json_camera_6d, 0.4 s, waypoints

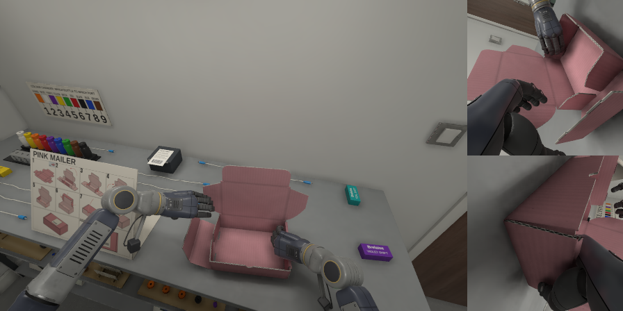R 173 282 698, 19 1 98, -98 0 19, 4, tips 11 38 122, 22 57 124, 5 56 123, -12 57 122, -28 59 109. L -123 184 662, 16 35 92, -99 7 14, 80, tips 15 0 124, 21 -93 125, 4 -98 125, -12 -97 121, -28 -96 107. Base. Head 7 38. Camera 1534, 0 -79 -61
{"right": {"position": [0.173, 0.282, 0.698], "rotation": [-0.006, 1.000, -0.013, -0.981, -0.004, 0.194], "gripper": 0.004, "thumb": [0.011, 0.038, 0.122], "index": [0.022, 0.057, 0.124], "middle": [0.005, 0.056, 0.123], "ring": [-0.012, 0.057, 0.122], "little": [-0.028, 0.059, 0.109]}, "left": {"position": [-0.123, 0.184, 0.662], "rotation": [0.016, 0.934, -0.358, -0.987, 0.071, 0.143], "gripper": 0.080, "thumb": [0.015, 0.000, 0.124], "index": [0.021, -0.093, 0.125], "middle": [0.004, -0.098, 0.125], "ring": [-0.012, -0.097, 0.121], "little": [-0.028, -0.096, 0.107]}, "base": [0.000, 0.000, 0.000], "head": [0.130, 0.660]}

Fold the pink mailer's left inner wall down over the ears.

{"right": {"position": [0.172, 0.288, 0.701], "rotation": [0.001, 1.000, -0.028, -0.981, 0.006, 0.193], "gripper": 0.000, "thumb": [0.019, 0.072, 0.103], "index": [0.020, 0.039, 0.115], "middle": [0.005, 0.048, 0.119], "ring": [-0.012, 0.057, 0.122], "little": [-0.028, 0.059, 0.109]}, "left": {"position": [-0.211, 0.203, 0.680], "rotation": [0.168, 0.918, -0.359, -0.950, 0.248, 0.189], "gripper": 0.049, "thumb": [0.015, -0.016, 0.125], "index": [0.021, -0.079, 0.125], "middle": [0.004, -0.079, 0.125], "ring": [-0.012, -0.081, 0.121], "little": [-0.028, -0.083, 0.110]}, "base": [0.000, 0.000, 0.000], "head": [0.130, 0.660]}
